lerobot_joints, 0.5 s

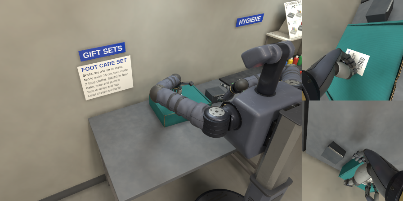R joints 78 58 -97 136 32 -80 -91, 495 -223 985, 97 -6 -22, -22 1 -98, 79, tips 15 0 125, 21 94 126, 4 94 126, -13 94 122, -27 96 107. L joints 88 21 -104 72 85 -46 15, 638 38 917, -10 9 -99, -75 64 13, 7, tips 15 -36 124, 21 -58 126, 4 -58 125, -12 -58 122, -28 -60 109. Torso joints 719. Base. Camera -423 731 1809, 74 -33 -58, -43 -90 -3
{"right_j1.pos": 77.7, "right_j2.pos": 58.5, "right_j3.pos": -97.4, "right_j4.pos": 136.3, "right_j5.pos": 31.8, "right_j6.pos": -79.7, "right_j7.pos": -90.5, "right_grip.pos": 83, "right_thumb_x.pos": 14.5, "right_thumb_y.pos": -0.5, "right_thumb_z.pos": 124.6, "right_index_x.pos": 21.1, "right_index_y.pos": 94.3, "right_index_z.pos": 125.7, "right_middle_x.pos": 3.8, "right_middle_y.pos": 93.8, "right_middle_z.pos": 125.5, "right_ring_x.pos": -12.7, "right_ring_y.pos": 94.3, "right_ring_z.pos": 121.8, "right_little_x.pos": -27.3, "right_little_y.pos": 95.9, "right_little_z.pos": 106.6, "left_j1.pos": 88.0, "left_j2.pos": 20.5, "left_j3.pos": -104.3, "left_j4.pos": 72.3, "left_j5.pos": 84.9, "left_j6.pos": -46.4, "left_j7.pos": 14.9, "left_grip.pos": 7, "left_thumb_x.pos": 15.3, "left_thumb_y.pos": -36.1, "left_thumb_z.pos": 124.1, "left_index_x.pos": 21.2, "left_index_y.pos": -58.0, "left_index_z.pos": 125.6, "left_middle_x.pos": 3.8, "left_middle_y.pos": -57.6, "left_middle_z.pos": 125.1, "left_ring_x.pos": -12.4, "left_ring_y.pos": -58.2, "left_ring_z.pos": 121.5, "left_little_x.pos": -27.5, "left_little_y.pos": -60.0, "left_little_z.pos": 109.1, "t1.pos": 718.9, "forward.pos": 0.0, "left.pos": 0.0, "turn_left.pos": 0.0}

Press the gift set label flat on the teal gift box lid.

{"right_j1.pos": 77.8, "right_j2.pos": 58.4, "right_j3.pos": -97.3, "right_j4.pos": 136.2, "right_j5.pos": 31.9, "right_j6.pos": -79.7, "right_j7.pos": -90.5, "right_grip.pos": 83, "right_thumb_x.pos": 14.6, "right_thumb_y.pos": -0.4, "right_thumb_z.pos": 124.7, "right_index_x.pos": 21.1, "right_index_y.pos": 94.5, "right_index_z.pos": 125.6, "right_middle_x.pos": 3.8, "right_middle_y.pos": 94.0, "right_middle_z.pos": 125.6, "right_ring_x.pos": -12.7, "right_ring_y.pos": 94.5, "right_ring_z.pos": 121.7, "right_little_x.pos": -27.3, "right_little_y.pos": 96.0, "right_little_z.pos": 107.0, "left_j1.pos": 88.6, "left_j2.pos": 23.6, "left_j3.pos": -105.6, "left_j4.pos": 80.0, "left_j5.pos": 80.7, "left_j6.pos": -46.3, "left_j7.pos": 21.3, "left_grip.pos": 7, "left_thumb_x.pos": 15.3, "left_thumb_y.pos": -36.1, "left_thumb_z.pos": 124.1, "left_index_x.pos": 21.6, "left_index_y.pos": -58.5, "left_index_z.pos": 125.5, "left_middle_x.pos": 3.7, "left_middle_y.pos": -58.1, "left_middle_z.pos": 125.6, "left_ring_x.pos": -12.4, "left_ring_y.pos": -59.1, "left_ring_z.pos": 121.6, "left_little_x.pos": -27.7, "left_little_y.pos": -60.6, "left_little_z.pos": 109.2, "t1.pos": 718.6, "forward.pos": 0.0, "left.pos": 0.0, "turn_left.pos": 0.0}
